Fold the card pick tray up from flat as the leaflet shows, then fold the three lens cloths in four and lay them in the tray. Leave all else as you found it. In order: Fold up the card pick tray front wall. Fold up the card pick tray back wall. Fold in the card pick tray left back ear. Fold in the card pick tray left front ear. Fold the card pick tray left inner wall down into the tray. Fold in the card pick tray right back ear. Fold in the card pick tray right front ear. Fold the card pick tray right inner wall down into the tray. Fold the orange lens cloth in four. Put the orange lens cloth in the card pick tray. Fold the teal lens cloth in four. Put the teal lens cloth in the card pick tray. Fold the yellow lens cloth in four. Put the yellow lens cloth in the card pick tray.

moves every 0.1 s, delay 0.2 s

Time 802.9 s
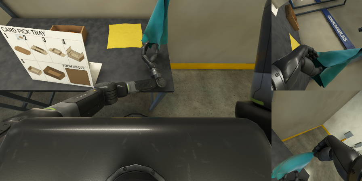C567 R529541373523597498592479533000t514543624i523551626m503548626r487546622l472549609e548501308 L522604366531453583594500465038t515480625i521427625m504426625r487426621l473424609e464606292 E500566

hold
L501496500
L502492501
L503490502
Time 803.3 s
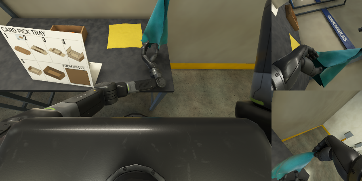C567 R529541373523597498592479533000t514543624i523551626m503548626r487547622l472549609e548501308 L522604366531453583594500465038t515480625i521427625m504426625r487426621l473424609e464606292 E500566

L503489502
L502489501
L501489500
L500490499
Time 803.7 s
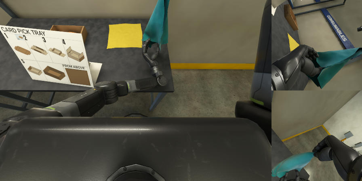C567 R529541373523597498592479533000t514543624i523551626m503548626r487547622l472549609e548501308 L523600367531453583594500465038t515480625i521427625m504426625r487426621l473424609e465605293 E500566

L500490499
L500490500
L500490500
L500493499
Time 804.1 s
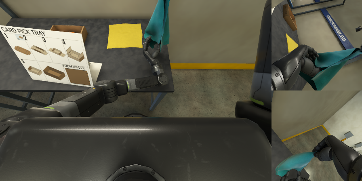C567 R529541373523597498592479533000t514543624i523551626m503548626r487546622l472549609e548501308 L523597367531453583594500465038t515480625i521427625m504426625r487426621l473424609e464605294 E500566

L499496499
hold
hold
hold
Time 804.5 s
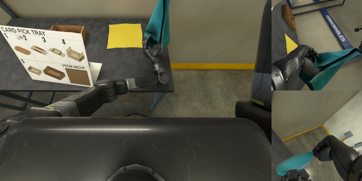C567 R529541373523597498592479533000t514543624i523551626m503548626r487547622l472549609e548501308 L523595367531453583594500465038t515480625i521427625m504426625r487426621l473424609e464604294 E500566

L500498495498498500500t500498500m500502500r500501500l500501500e500498502
L501497491495497501500t500496499i500501500r500505500l500505500e499500501
L502496490493497502500t501491498i500504499m500503499r500506500l500506500e499501499
L502498491493498502500t501486497i500507499m500503499l500505500
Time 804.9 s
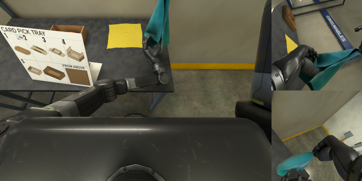C567 R529541373523597498592479533000t514543624i523551626m503548626r487547622l472549609e548501307 L523595366530455584594500466037t515479625i521427625m504427625r487427621l472425609e464604295 E500566

L503498493t501487497m500503499
L504499494498499501500i500505499m500503499r500502500l500502500
L505499496t500495499i500504499m500504499r500503500l500503500
L505499497t500497500i500503500m500503500r500503500l500503500
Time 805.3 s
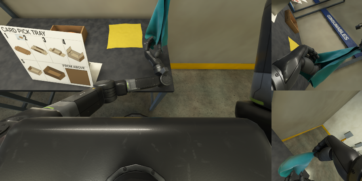C567 R529541373523597498592479533000t514543624i523551626m503548626r487546622l472549609e548501308 L525595364529462588595499469018t516465621i521434624m504431624r487432621l472430609e463605294 E500566

L504499498
L503498498t500497500i500502500m500502500r500503500l500503500
L501499498t500497500i500503500m500503500r500503500
Li500503500m500503500r500503500l500503500
